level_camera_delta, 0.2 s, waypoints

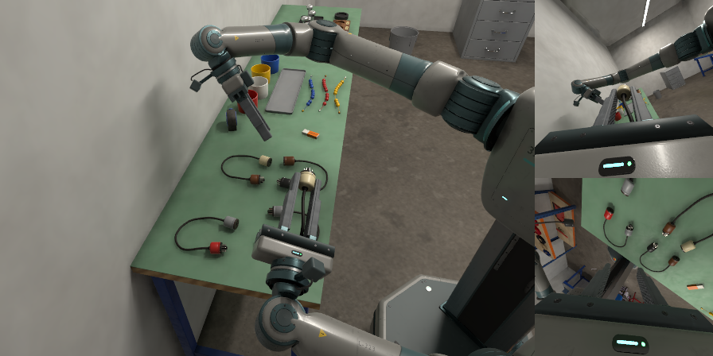R -22 586 801, 51 81 -29, -7 37 93, 62. L 59 494 506, 21 -20 96, 93 34 -14, 31. Camera 829, -2 69 73, 100 3 0

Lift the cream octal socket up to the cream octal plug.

R492534550515515507500 L499500500500500500490
